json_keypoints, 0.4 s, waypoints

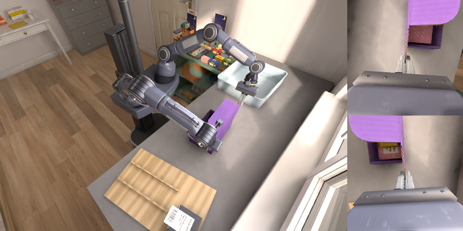R 636 -188 188, 1 37 -93, 100 1 1, 2. L 639 161 188, 1 -38 -92, -100 2 -2, 2. Base. Camera 773 -610 953, -41 47 -78, 79 61 -5
{"right": {"points": [635.2, -232.7, 299.3, 625.1, -188.1, 187.8, 647.4, -188.0, 188.1]}, "left": {"points": [637.5, 207.4, 299.2, 627.4, 161.4, 188.3, 649.7, 161.1, 188.6]}, "base": [0.0, 0.0, 0.000]}

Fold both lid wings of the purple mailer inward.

{"right": {"points": [632.2, -232.7, 299.4, 624.3, -187.9, 187.9, 644.3, -188.3, 188.2]}, "left": {"points": [634.0, 206.5, 298.7, 626.3, 161.0, 187.5, 646.3, 161.3, 187.8]}, "base": [-0.1, 0.0, 0.000]}
